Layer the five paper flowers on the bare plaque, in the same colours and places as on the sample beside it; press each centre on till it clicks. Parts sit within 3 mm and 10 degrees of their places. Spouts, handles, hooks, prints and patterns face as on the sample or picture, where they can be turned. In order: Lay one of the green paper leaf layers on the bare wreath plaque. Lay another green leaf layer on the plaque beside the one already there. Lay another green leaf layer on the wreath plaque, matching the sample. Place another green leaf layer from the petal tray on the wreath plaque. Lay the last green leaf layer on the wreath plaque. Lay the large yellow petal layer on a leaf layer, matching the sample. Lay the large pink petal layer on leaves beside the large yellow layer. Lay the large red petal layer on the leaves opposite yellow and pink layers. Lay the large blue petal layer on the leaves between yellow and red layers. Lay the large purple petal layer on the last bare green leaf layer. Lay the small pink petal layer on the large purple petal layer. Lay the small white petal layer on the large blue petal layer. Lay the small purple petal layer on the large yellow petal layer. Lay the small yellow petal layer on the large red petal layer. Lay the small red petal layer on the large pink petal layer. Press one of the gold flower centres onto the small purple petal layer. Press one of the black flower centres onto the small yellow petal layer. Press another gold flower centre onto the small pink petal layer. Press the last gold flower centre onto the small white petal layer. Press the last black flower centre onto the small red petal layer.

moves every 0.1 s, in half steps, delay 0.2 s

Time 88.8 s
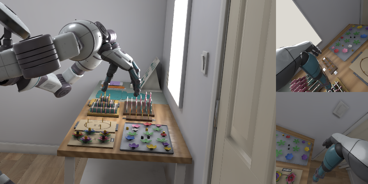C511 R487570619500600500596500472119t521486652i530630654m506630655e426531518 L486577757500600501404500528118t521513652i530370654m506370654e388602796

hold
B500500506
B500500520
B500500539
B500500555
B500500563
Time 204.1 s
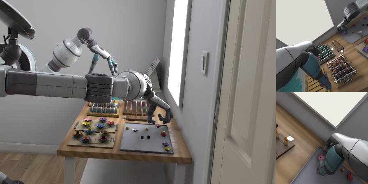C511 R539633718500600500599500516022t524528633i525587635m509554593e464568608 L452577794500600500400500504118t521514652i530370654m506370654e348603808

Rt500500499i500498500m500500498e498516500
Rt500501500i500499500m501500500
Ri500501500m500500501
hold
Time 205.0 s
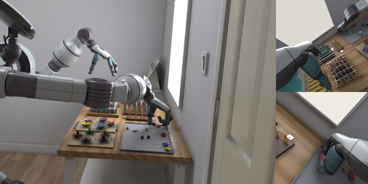C511 R539635718500600500599500515019t524530633i525585635m508554593e463573608 L452577794500600500400500504118t521514652i530370654m506370654e348602808

Rt500502500
Rt500502500
Rt500498499m500500499
Rt500498499m500500497
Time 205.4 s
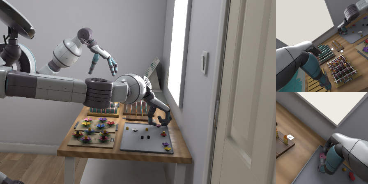C511 R539635718501600500599500515012t524534634i526580635m508554593e463573608 L452577794500600500400500504118t521514652i530370654m506370654e348602808

Rt500500499i500498499
Rm500500497
Ri500499500m500500498
Rm500500498
hold
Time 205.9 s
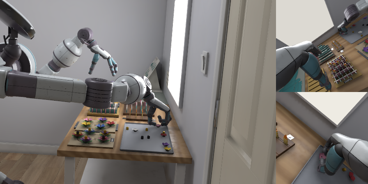C511 R539635718501600500599500515013t524533633i526579635m508554590e463573608 L452577794500600500400500504118t521514652i530370654m506370654e348602808

Ri500498500
hold
R500498500
hold
R500494500
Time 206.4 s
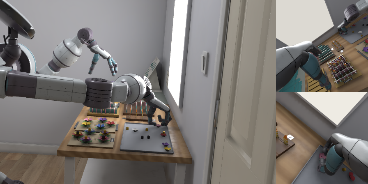C511 R539635718501600500599500515012t524533633i526579635m508554588e463573608 L452577794500600500400500504118t521514652i530370654m506370654e348602808

R500482500t500501500
R498468500
R492456500500498500500
R480452501500496500500t500501500e505472488
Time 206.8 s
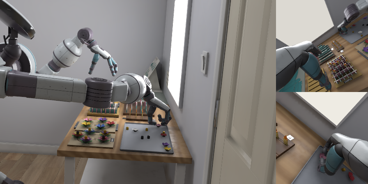C511 R539634718500600500599500515012t524534633i526578635m508554588e463573608 L453577794500600500400500504118t521514652i530370654m506370654e348602808

R456460503500490500500e506474474
R430476504500484502500e506484462
R407490506500480502500e505496456
R397496506500478502500e505500458
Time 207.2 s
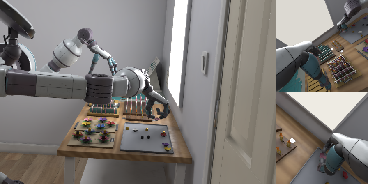C511 R535625718501600500598499518011t524534633i526578636m508554588e464568605 L452577794500600500400500504118t521514652i530370654m506370654e348602808

R391500507500476502500e502502460
R391502507500476502500e502502466
R389502507500474502500e502502472
R391502507500476502500e501502478
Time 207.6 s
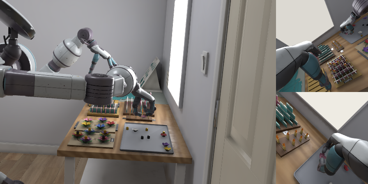C511 R515623719501600500595499533011t524534633i526578636m508554588e465567597 L452577794500600500400500504118t521514652i530370654m506370654e348603808

R391502507500476502500e501502484
R391502507500476502500e499502488
R391502507498474502500e500502492
R391500507498476502500e500502496
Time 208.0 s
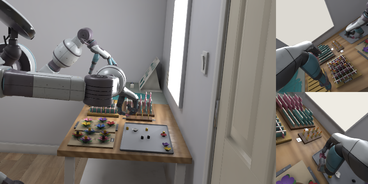C511 R493623721501600501588499548011t524534633i526578636m508554588e465567592 L452577794500600500400500504118t521514652i530370654m506370654e348603808

R401504508500478504500e500506500
R417504507500482502500e500504500
R442510504500486502500e500506502
R462512504500492502500
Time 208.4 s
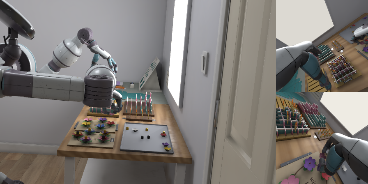C511 R472624722501600500579499561011t524534633i526578636m508554588e465568590 L452577794500600500400500504118t521514652i530370654m506370654e348602808

R484510503500496502500
R492512502
hold
hold
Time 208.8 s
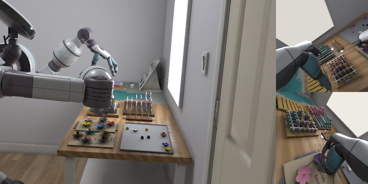C511 R463626723500600500575500567011t524534633i526578636m508554588e465569591 L452577794500600500400500504118t521514652i530370654m506370654e348602808

R500500500
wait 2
R500502500500494500500
R502502500500484500500
R502504498500482500500
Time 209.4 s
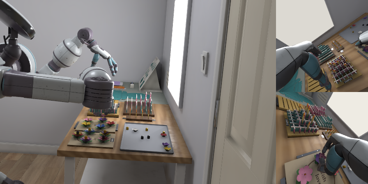C511 R463627723500600500574500567011t524534633i526578636m508554588e465570591 L452577794500600500400500504118t521514652i530370654m506370654e348603808

R502506498500488500500
R500508500
R500508500
R500510500
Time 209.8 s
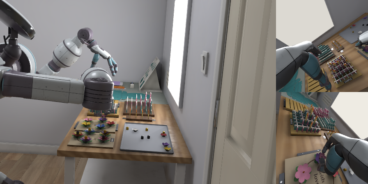C511 R463627723500600500567500574011t524535633i526578636m508554588e465570589 L452577794500600500400500504118t521514652i530370654m506370654e348603808

R500510500
R500510500
R500508500
R500508500
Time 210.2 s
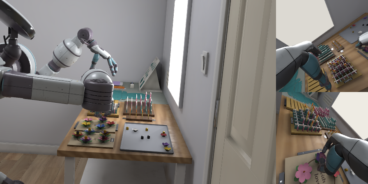C511 R463629723500600500567500574011t524535633i526578636m508554588e465572589 L452577794500600500400500504118t521514652i530370654m506370654e348603808

hold
hold
hold
hold
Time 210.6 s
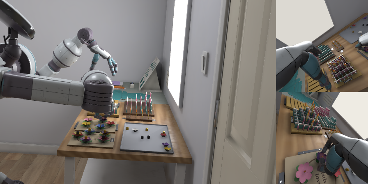C511 R463631723500600500567500574011t524535633i526578636m508554588e465573589 L452577794500600500400500504118t521514652i530370654m506370654e348603808

hold
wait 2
Rt500499500i500501500
hold
Rt500498500i500502500
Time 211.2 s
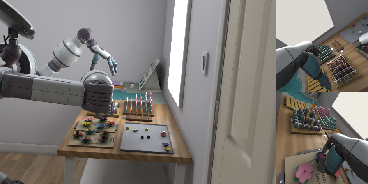C511 R463631723500600500567500574011t524535633i526578636m508554588e465573589 L452577794500600500400500504118t521514652i530370654m506370654e348603808

Rt500496500i499505500m500500502
Rt500494501i499508500m500500503
Rt500496500m500500504
Rt500499500
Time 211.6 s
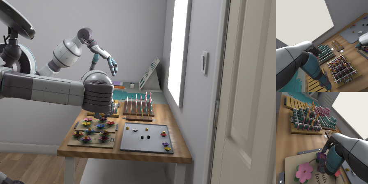C511 R463631723500600500567500574015t524532633i526581636m508554589e465573589 L452577794500600500400500504118t521514652i530370654m506370654e348603808

hold
hold
hold
R500498500
R500492500
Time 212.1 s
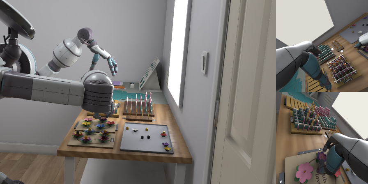C511 R463631723500600500567500574021t524529633i525587636m508554592e465573589 L452577794500600500400500504118t521514652i530370654m506370654e348603808

R502486498e500488500
R506480494500502500500e500484496
R515478489500504500500e501482488
R536482474500510500500e501486476
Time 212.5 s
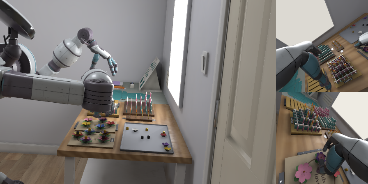C511 R464629723500600500567500574021t524529633i525587636m508554592e465572589 L452577794500600500400500504118t521514652i530370654m506370654e348602808

R559488460500516500500e500492462
R577496447500522502500e499496452
R588498441500524500500e497496450
R590500437500524500500e495500450
